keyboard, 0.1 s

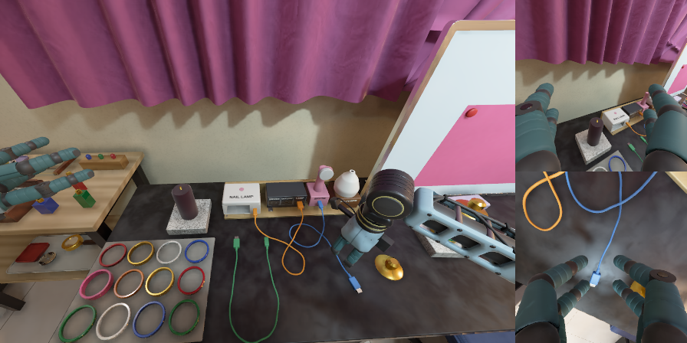R 228 477 243, -2 100 4, 80 -1 60, 30, tips 19 -24 131, 19 23 131, -19 23 131, -19 -23 131. L -326 198 261, 51 7 86, 85 -16 -50, 112, tips 19 66 131, 19 -66 131, -19 -66 131, -19 66 131. Base. Camera 557, 0 66 75, 100 0 0

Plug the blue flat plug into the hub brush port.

R> d3 f10 s6 e4
